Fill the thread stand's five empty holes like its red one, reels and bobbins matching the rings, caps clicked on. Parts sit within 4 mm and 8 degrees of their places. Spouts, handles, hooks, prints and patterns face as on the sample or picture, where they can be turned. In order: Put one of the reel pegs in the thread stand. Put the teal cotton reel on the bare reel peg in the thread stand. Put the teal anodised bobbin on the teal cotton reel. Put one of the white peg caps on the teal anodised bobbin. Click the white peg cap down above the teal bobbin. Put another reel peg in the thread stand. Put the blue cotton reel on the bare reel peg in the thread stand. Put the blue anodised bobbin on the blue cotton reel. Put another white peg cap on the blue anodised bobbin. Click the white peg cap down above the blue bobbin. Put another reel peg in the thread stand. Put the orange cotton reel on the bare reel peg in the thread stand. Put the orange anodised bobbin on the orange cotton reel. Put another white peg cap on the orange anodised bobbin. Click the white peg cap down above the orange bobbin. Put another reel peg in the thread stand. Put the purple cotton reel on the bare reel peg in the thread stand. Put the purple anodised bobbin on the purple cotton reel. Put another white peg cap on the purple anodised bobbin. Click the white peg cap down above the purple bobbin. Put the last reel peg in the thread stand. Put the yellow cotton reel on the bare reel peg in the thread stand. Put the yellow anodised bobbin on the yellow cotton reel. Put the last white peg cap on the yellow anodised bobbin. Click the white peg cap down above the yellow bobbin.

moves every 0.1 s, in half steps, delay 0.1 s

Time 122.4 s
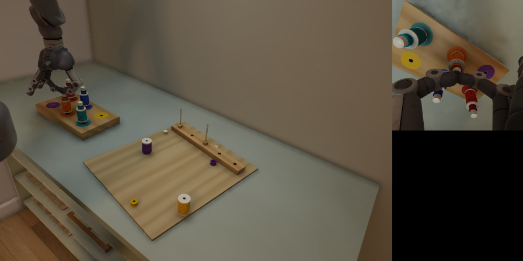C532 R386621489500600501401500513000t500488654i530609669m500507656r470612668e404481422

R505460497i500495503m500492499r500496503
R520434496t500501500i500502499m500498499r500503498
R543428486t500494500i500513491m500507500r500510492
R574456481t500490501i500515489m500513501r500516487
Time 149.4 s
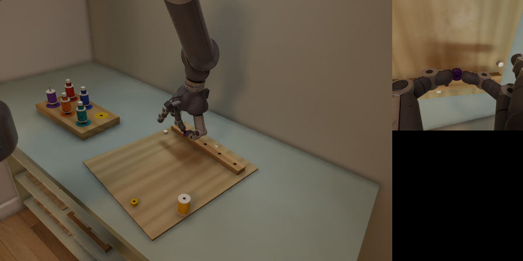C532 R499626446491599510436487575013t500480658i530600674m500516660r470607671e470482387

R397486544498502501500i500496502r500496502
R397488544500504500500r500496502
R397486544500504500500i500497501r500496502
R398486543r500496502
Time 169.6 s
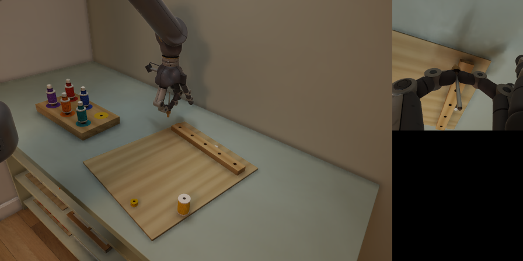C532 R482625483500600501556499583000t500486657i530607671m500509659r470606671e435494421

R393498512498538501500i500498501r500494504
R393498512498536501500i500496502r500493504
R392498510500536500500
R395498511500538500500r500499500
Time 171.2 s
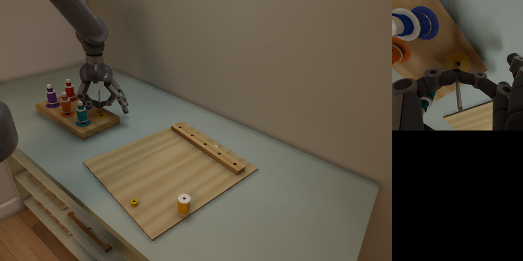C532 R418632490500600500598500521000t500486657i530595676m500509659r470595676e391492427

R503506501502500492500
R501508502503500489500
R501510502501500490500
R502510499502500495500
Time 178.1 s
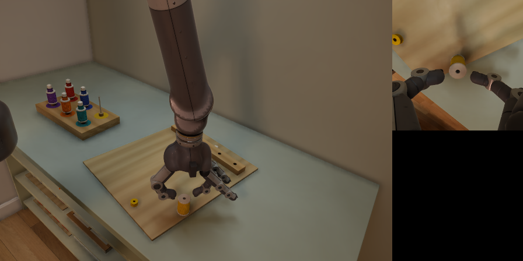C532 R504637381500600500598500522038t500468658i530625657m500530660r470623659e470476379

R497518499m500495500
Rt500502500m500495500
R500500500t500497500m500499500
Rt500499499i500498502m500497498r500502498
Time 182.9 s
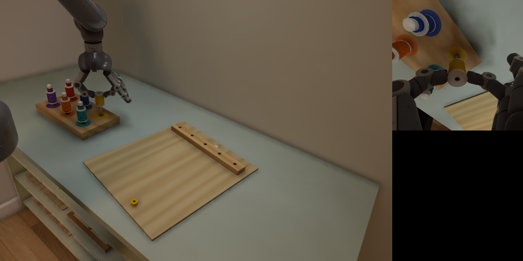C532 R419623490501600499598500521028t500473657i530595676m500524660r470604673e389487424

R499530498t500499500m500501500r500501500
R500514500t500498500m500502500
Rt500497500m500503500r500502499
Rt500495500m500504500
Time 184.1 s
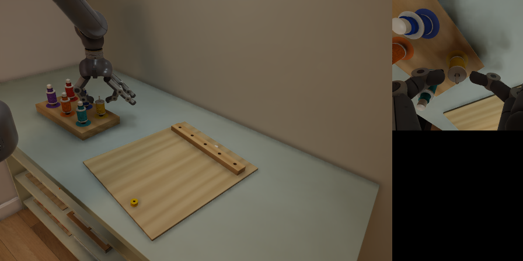C532 R419626490500600500598500521040t500467657i530623658m500530660r470622659e390488425

R519438460t500506501i500501499m500495500
R534470432m500495500
R547496414t500501499i500499501m500497499
R549512405t500501500i500501500m500499500
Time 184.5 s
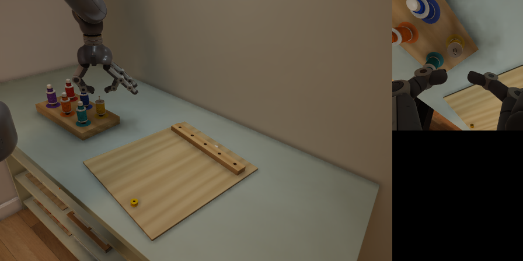C532 R423613481501600500598499521032t500471658i530624657m500526660r470624657e390476418

R549520401t500500499i500500501m500497499
R548520399t500502499i500495504m500494498r500497503
R549520401t500501500i500499500m500499500r500500499
R549520401i500502498m500502501r500501499
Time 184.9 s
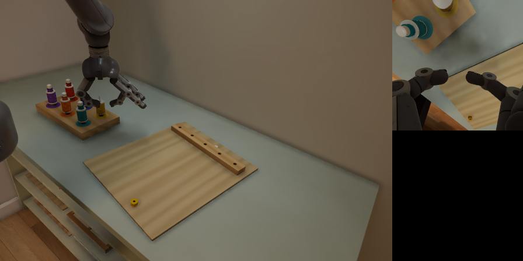C532 R433617460501600500598499521027t500472657i530623659m500523659r470624658e399468412

R549520401r500502498
R547518402
R549518401
R549520401
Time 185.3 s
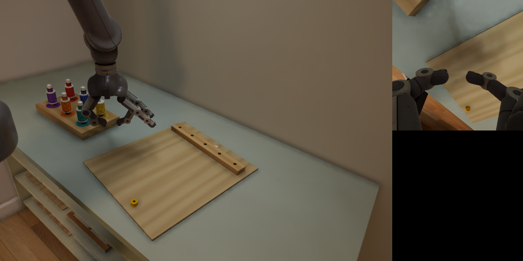C532 R444621438501600500598499521028t500473658i530625657m500524660r470625657e412463408

R549520401499500503500
R550520403
R550518403
R546518405
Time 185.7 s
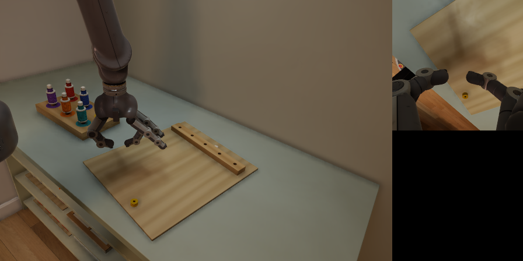C532 R455626416500600500598500522029t500473658i530625657m500525660r470625657e431462400

R546518407
R546522407
R541530416
R534542432
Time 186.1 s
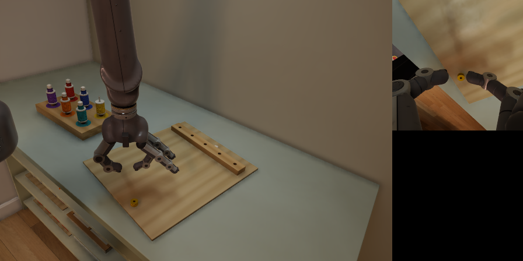C532 R465630395500600500598500522029t500473658i530625657m500525660r470625657e450463388

R521542459
R509534484
R502518495
R499506498
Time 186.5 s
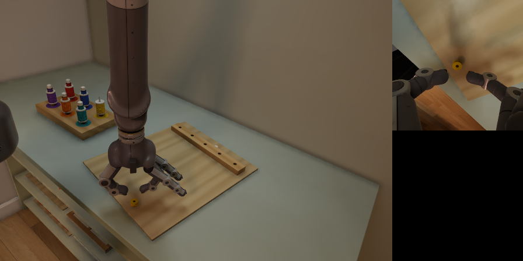C532 R470639385500600500598500522029t500473658i530625657m500525660r470625657e464471381

hold
hold
R500522500
R500542500502500499500t500505500m500496500
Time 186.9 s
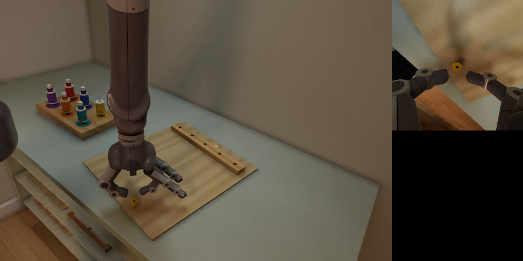C532 R470640385500600500598500522029t500473658i530625657m500525660r470625657e465472381

R502546499t500506500m500495500
R502536499m500495500
R498518501t500504500m500495500
Rm500495500
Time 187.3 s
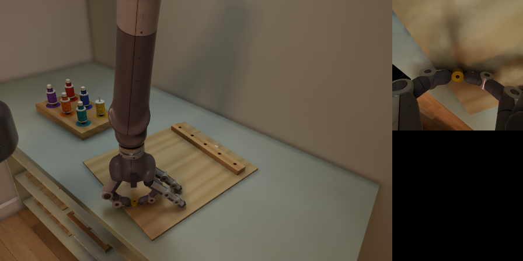C532 R470649385500600500598500522019t500478658i530625657m500520660r470625657e472480381

R500504500t500499500i500499501m500498499r500499501
Rt500501498i500495504m500495497r500494505
Rt500503497i500493506m500492495r500493506
Ri500492506m500492496r500492506
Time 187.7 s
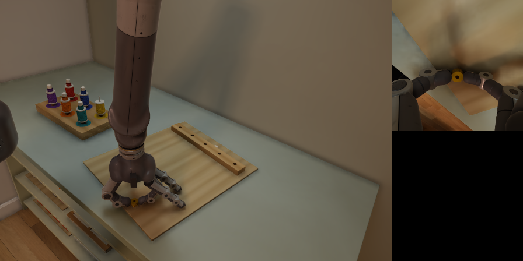C532 R470649385500600500598499522017t500478657i530621660m500518659r470621660e472481381

R500498500t500505499i500492506m500492497r500492506
R498480501t500505499i500492506r500492506
R495460507i500492506r500492506
R483446532t500506498i500492505m500492497r500492505
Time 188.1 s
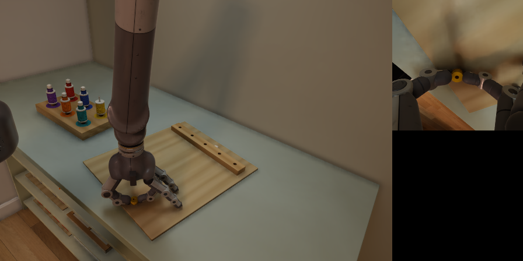C532 R470646386501600501598499522016t500478657i530614665m500517659r470614666e471479381

R470442559i500492505m500491497r500492505
R460454583i500492505r500492505
R453470591i500492505r500492505
R452476596i500492504m500491496r500492504
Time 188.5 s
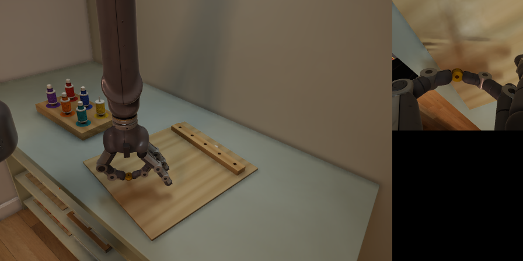C532 R463635400501600501598499521015t500479657i530604671m500517660r470604671e455468389

R453478598i500492504r500493503
R450478597
R450478597r500496502
R453478598
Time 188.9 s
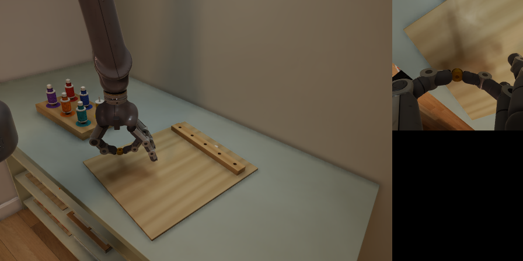C532 R452630421500600500598500521015t500479657i530596676m500517660r470596675e433466403

R453478598500500500500
R450478597
R450478597
R453478598
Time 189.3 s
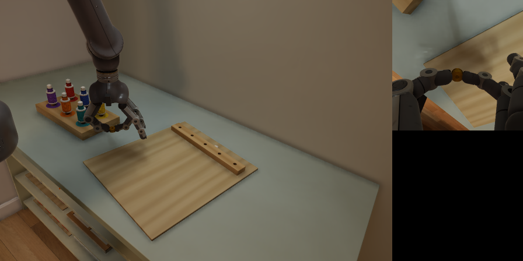C532 R442625443500600500598500521015t500479657i530595676m500517660r470594677e413467411

R453478598
R453478598
R452478596
R452478596
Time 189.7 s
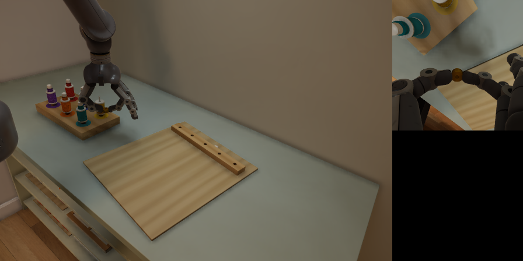C532 R431620464500600500598500521015t500479657i530595676m500517660r470594677e398471415

R454478595
R457482589
R462490577
R475504550
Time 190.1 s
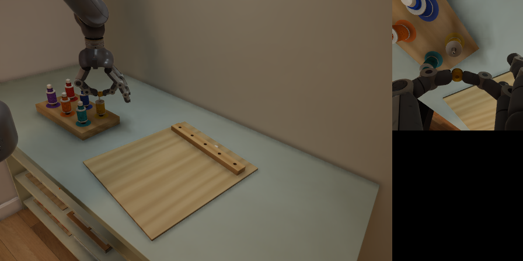C532 R421616485501600500598500521015t500479657i530595676m500517660r470594677e390478419

R488516525
R498514508
R501506502501500502500
hold
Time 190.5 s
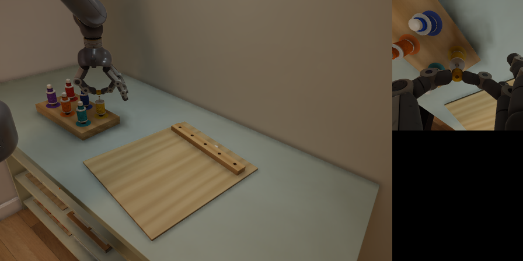C532 R419618490500600500598500521015t500479657i530595676m500517660r470594677e388483422

hold
R499508498
R499516498
R499522498
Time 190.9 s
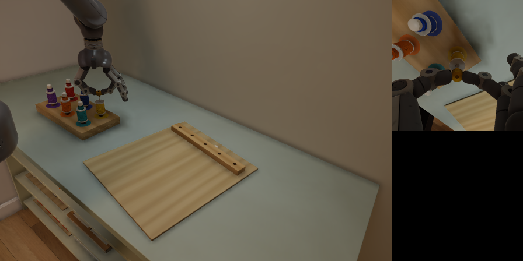C532 R419620490500600500598500521015t500479657i530595676m500517660r470594677e389484423

R500524500t500504499m500493497
R500526500t500501499m500497499
R500524500t500499500m500501500
R500514500t500498500m500502500
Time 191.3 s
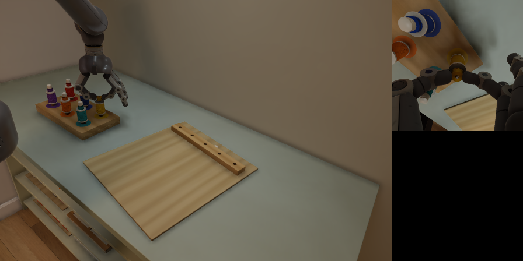C532 R419625490500600500598500521016t500478658i530595676m500517660r470594677e389487424

Rt500497500m500503500
Rt500496500m500504500
hold
Rt500499500i500513493m500503500r500514493
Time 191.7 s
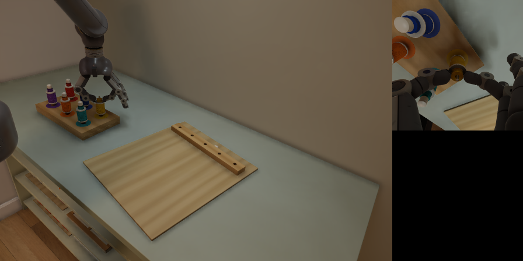C532 R419626490500600500598500521023t500475658i530595676m500521660r470594677e390488425

R500498500i500517491r500517491
R500480500i500517490r500517490
R502460499i500516489r500515489
R513444495502504499500i500513490r500514489
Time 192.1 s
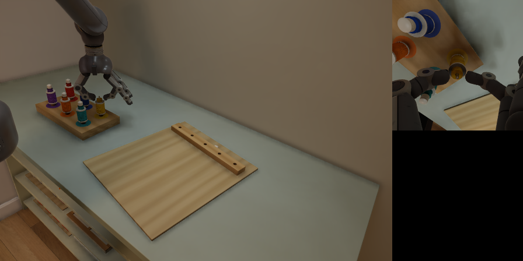C532 R419623490500600500598500521025t500475658i530612667m500523660r470611667e389487424

R530442488500508500500i500510492
R560462481500514500500r500506495
R587488476499522498500
R599508469499526498500r500502499
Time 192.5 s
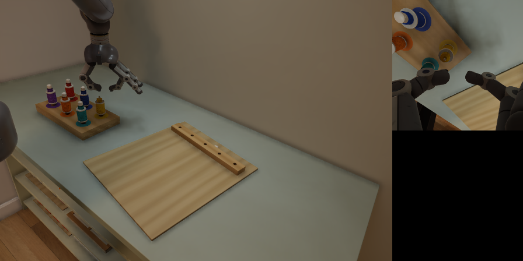C532 R428613487501600501599499513025t500475658i530624657m500523660r470623658e392479420

R601516468501528497500
R604518469500528496500
R602518470500528496500
R604518469500528496500
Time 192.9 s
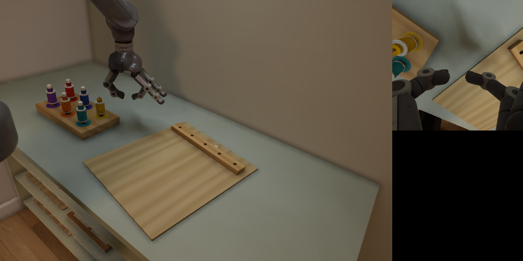C532 R451617480503600500600497491025t500475658i530625657m500523660r470625657e401481422

R603518467499528494500
R601516468499528494500
R602518470499528494500
R602518470499528494500
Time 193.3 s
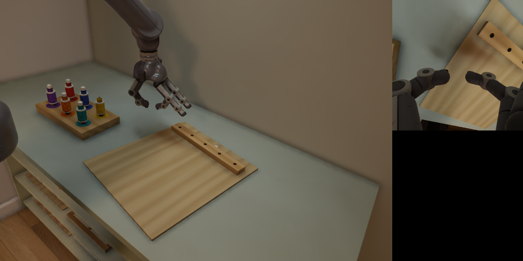C532 R473621473506600498595493470025t500475658i530625657m500523660r470625657e411487424

R601518468497528495500
R600518471498528496500
R602518470500528496500
R604518469499528494500
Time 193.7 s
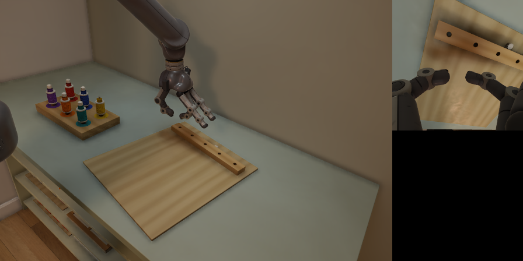C532 R496625466509599495586490450025t500475658i530625657m500523660r470625657e422495426

R602518470497528495500
R600518471498528496500
R599522469499526498500
R585532472501520497500
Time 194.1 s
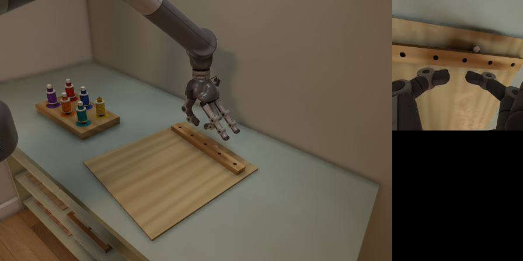C532 R518629459510599491573487433025t500475658i530625657m500523660r470625657e436507426

R564542479501514497500
R535538490501508497500
R514530497
R503516501
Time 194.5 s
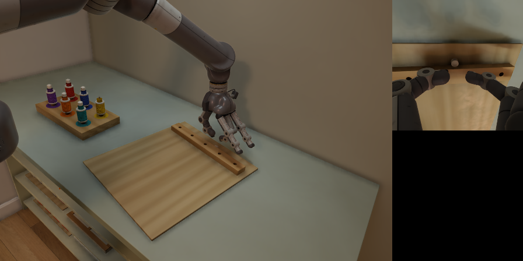C532 R530637455510599490566486427025t500475658i530625657m500523660r470625657e447519423

hold
R498500501500500500500
hold
hold
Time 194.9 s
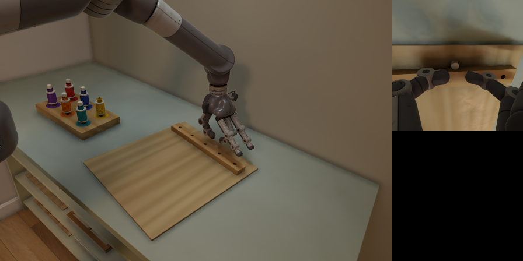C532 R530639455510599490566486427025t500475658i530625657m500523660r470625657e448521423

R503518501
R505538502t500504500m500496500
R505546502t500505500m500495500
R503536501m500495500
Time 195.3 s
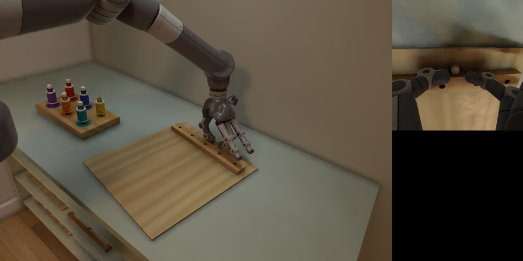C532 R531644456510599489566486427022t500476658i530625657m500522660r470625657e449524422

R499518498t500503500m500495500
Rt500503500m500495500
Rt500503500m500495500
R500500500t500504500m500495500
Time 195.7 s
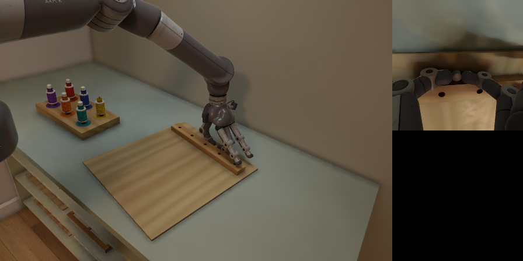C532 R531647456510599490566486426013t500480658i530625657m500516660r470625657e450528422

Rt500500499m500498499
Rt500501498i500497502m500496497r500497502
R500498500t500500499i500495505m500498498r500494505
R500482500t500502499i500495505m500497498r500493506
R498462501i500492506r500492506
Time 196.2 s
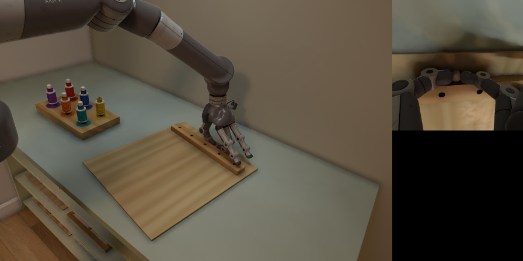C532 R531647456510599490566486427010t500480657i530621660m500514660r470622659e450528422

R482442505i500495504r500493505
R463430511i500498501e459440517
R436440521m500498500r500496502e441438521
R414460526i500504497m500497499r500496502e430446522
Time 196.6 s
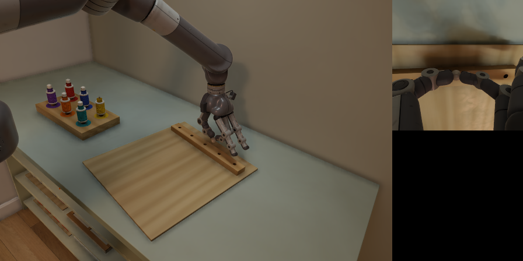C532 R527636457510599490566486427009t500481657i530612668m500513659r470613666e445518424

R402474530499500503500t500502499i500504497r500496503e425456520
R401480531i500503498m500496498r500496503
R401482531t500503499i500500499r500495504
R398482530t500502499i500499501r500492505
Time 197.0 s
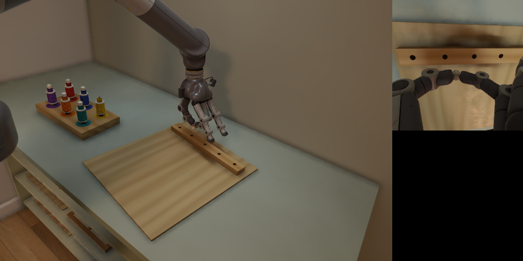C532 R504629464509599491566487426008t500481657i530613667m500513659r470608669e425505429

R400482529501500502500m500497499r500494503
R401482531i500497502r500499500
R402480530t500501499i500502499m500498499r500504498
R400482529i500505496r500506497
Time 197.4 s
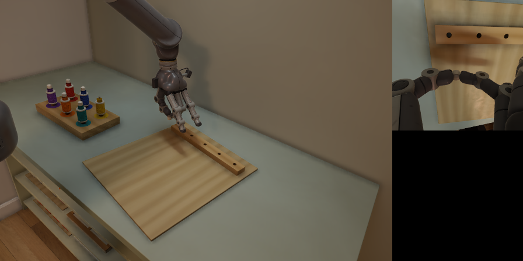C532 R482625471509599491566488426008t500481658i530609670m500513660r470603672e409498430

R401482531499498503500t500502500m500497499r500505497
R401482531
R402480530501500502500
R402482528i500505496r500502499
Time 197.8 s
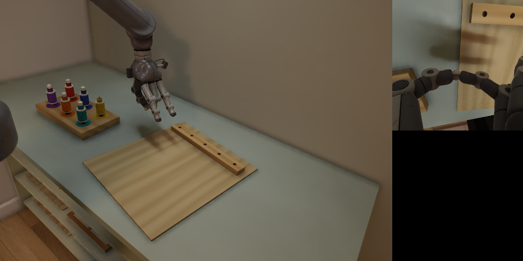C532 R463621477508599491567488427008t500481658i530611668m500513660r470608669e398495429

R400482529
R401482531t500503498i500504497m500496498r500499501
R401482531i500503498m500495498r500496502e441498487
R402484530t500504498i500501499m500494497r500495503e445500486
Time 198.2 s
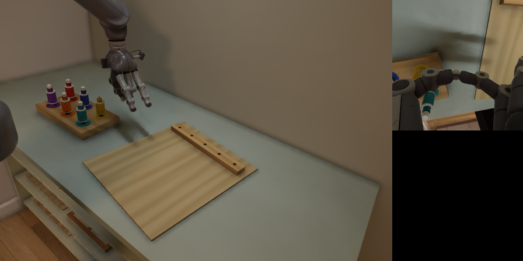C532 R441617483508599492567489426008t500481658i530611668m500513660r470610669e384492426

R414488526i500499500r500494503e453502489
R427494521501500502500i500497502r500493504e464506492
R455508513i500494504r500493504e478510498
R479516507t500503498i500494504m500496498r500495502
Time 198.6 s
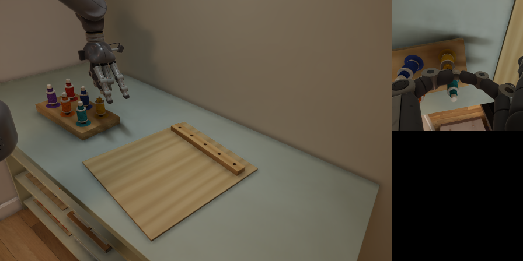C532 R422614489508599492567489426008t500481658i530610668m500513660r470603672e373493423

R495512503t500502499i500499500r500502499
R500506500i500503498r500507496
Rr500509495
Ri500501499r500507496
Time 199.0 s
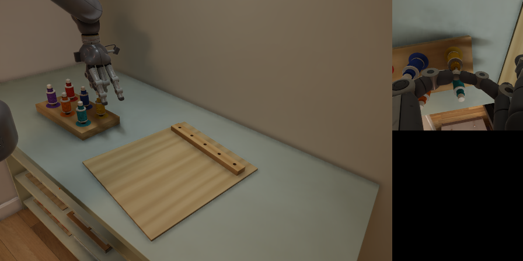C532 R419617490507599492567489426008t500481658i530607670m500513660r470602673e372494424

Ri500502498r500505497
R502508499505500504500
R506514499507500505500i500501499m500498499
R506516499505500504500t500501500i500499501m500499500r500499500
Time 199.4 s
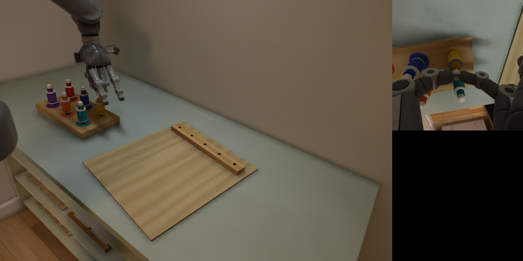C532 R419617490506600494567491426008t500481658i530610668m500513660r470609669e373494424

R502516499t500499500m500501500r500499501
Rt500497500m500502500r500499501
Rt500496500i500499501m500504500
Rt500494500i500501499m500507500r500501499
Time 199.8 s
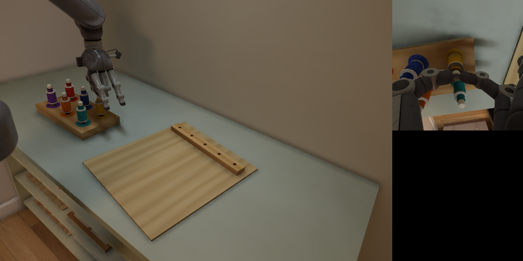C532 R420621490504600495567494426009t500481658i530609669m500513660r470608669e374494425

Rt500496500i500508494m500508500r500509494
Ri500512491r500513491
Ri500512491m500503500r500512491
Ri500508494r500508493
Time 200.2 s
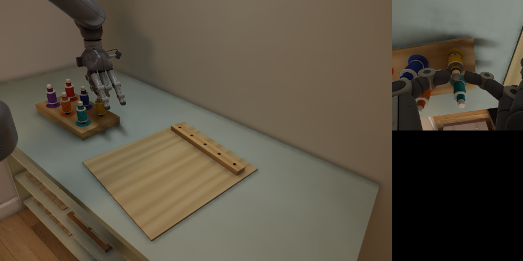C532 R420620490504600496567494426022t500476658i530616664m500521660r470616664e374494425

R499494498i500504496
R497490499t500506500i500502498m500496500r500505496
R495488498503498501500m500495500
R494492497504498503500m500495500
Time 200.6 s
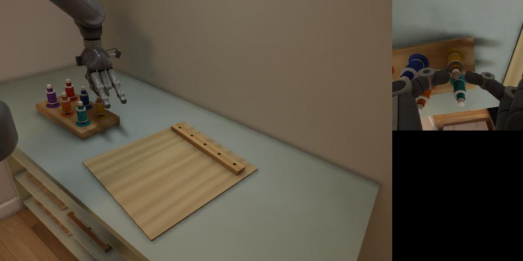C532 R419619490504600496567494426022t500476658i530621660m500521660r470620661e374493424

R496494497505500504500t500504500m500495500
R501498497503502505500t500503500m500495500
R500500500503500505500t500503500m500495500
R500502500504500503500t500504500m500495500
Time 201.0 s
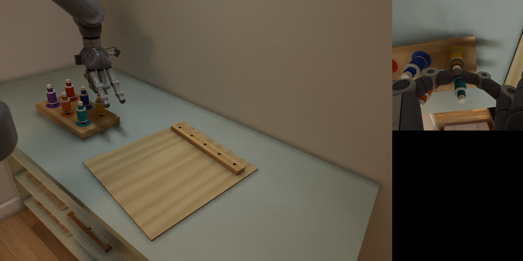C532 R419618489502600498567498426010t500482658i530621660m500515660r470623659e375490423

R500502500503500501500t500504500m500495500
Rt500505499m500495500
R500502500t500505499m500496500
R502504499t500505500
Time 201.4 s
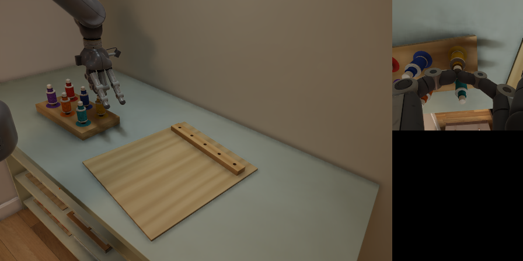C532 R418619490500600500568500426000t500486659i530621660m500509660r470623659e376490423

R502510499t500500499m500498499
R500516500t500501499i500501499m500496498r500499500
R499524498t500503498i500499501m500492496r500497502
R501528497t500505498i500495504m500490496r500494505
